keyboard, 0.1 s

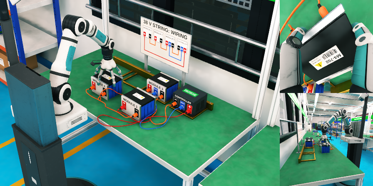R -197 1293 2161, 0 100 0, 70 0 71, 147, tips 0 -85 147, 91 -29 142, 44 67 149, -44 66 149, -81 -26 148. Base. Camera 1394, 0 54 84, 100 -1 0

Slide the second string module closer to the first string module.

> x15 index -1 -1 0 middle 3 -1 0 ring -2 -1 1
